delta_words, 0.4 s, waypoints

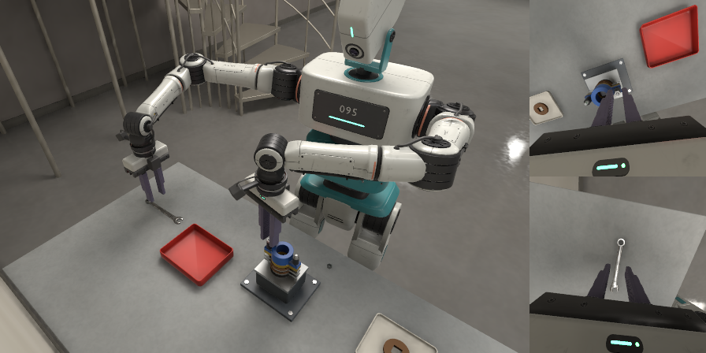R -349 749 828, 0 100 0, 61 0 80, 35. L 15 655 565, 0 100 1, -67 -1 74, 21. Base. Camera 1671, 0 63 78, 100 -1 0

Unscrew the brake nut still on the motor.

R right 0 L down 1 near 1 cw 23 close 21 B500500500
